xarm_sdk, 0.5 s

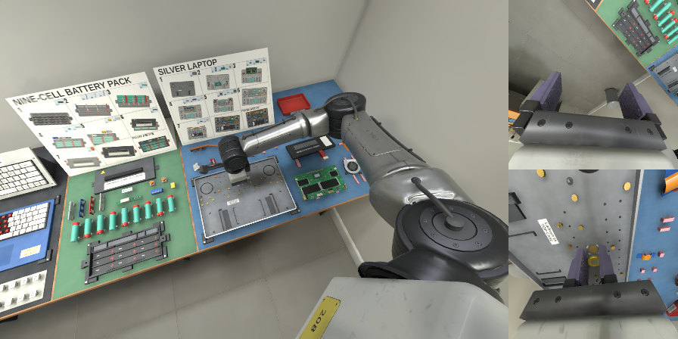R 454 -232 51, 0 0 -100, 87 -49 -1, 20. L 511 403 417, 0 0 -100, 0 -100 0, 94. Base. Head -48 62. Camera 203 -48 695, 31 -35 -88, -74 -67 0
right.set_servo_cartesian([454.1, -231.8, 51.0, -179.7, -0.1, 60.4])
right.set_gripper_position(177)
left.set_servo_cartesian([511.1, 403.3, 416.9, 180.0, 0.0, 0.0])
left.set_gripper_position(850)
base.move(0.0, 0.0, 0.0)
head.move(-48.0, 61.9)

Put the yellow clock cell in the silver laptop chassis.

right.set_servo_cartesian([453.0, -230.8, 35.4, -179.6, -0.2, 59.9])
right.set_gripper_position(156)
left.set_servo_cartesian([511.1, 403.0, 416.7, 179.9, 0.0, 0.0])
base.move(-0.1, 0.0, 0.0)
head.move(-47.9, 61.9)
